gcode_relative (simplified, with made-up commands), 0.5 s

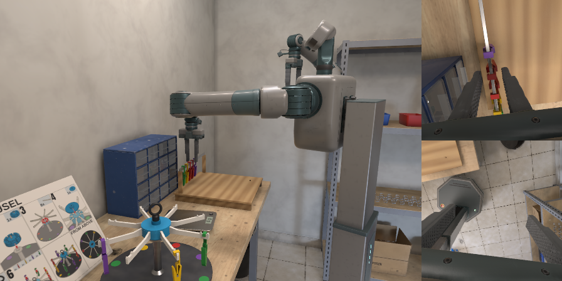R 338 -354 548, 0 0 -100, 0 -100 0, 128. L 672 139 177, 0 0 -100, -93 -36 0, 36. Base. Camera -336 1221 571, 62 -76 -19, -78 -63 0

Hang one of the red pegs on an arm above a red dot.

T2 G91 G1 X0.1 Y2.2 Z0.1 A0.0 B0.0 C0.0 S0.0
